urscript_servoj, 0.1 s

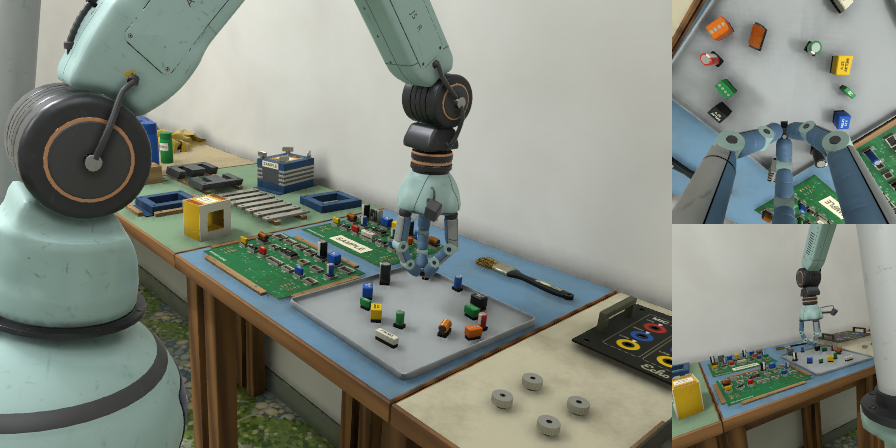R joints -4 24 110 -1 36 -111, 439 31 66, 0 0 -100, -43 90 0, 6, tips 0 -11 147, 10 6 147, -9 5 146. Torso joints 222. Base. Camera -108 -641 411, 48 82 -31, 87 -49 3
servoj([-0.0701, 0.4234, 1.9153, -0.0260, 0.6312, -1.9292])
rq_move(244)
set_thumb([0.000, -0.011, 0.147])
set_index([0.010, 0.006, 0.147])
set_middle([-0.009, 0.005, 0.146])
set_torso([0.222])
set_base([0.000, 0.000, 0.0000])

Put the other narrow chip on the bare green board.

servoj([-0.1767, 0.3740, 1.9931, -0.0584, 0.6055, -1.9629])
rq_move(255)
set_thumb([0.000, -0.007, 0.145])
set_index([0.006, 0.002, 0.145])
set_middle([-0.007, 0.004, 0.145])
